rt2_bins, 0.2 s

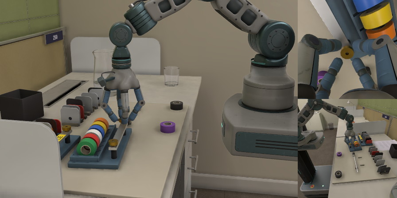R 492 -15 92, 0 0 -100, 44 -90 0, 36, tips 0 -27 157, 27 0 158, 0 27 157, -27 0 158. Base. Camera 138 1038 480, 24 -93 -29, -97 -24 -1

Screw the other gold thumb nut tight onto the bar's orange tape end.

0 128 128 128 128 128 207 198 128 128 128 128 128 128 128 128 128 128 128 128 128 128 128
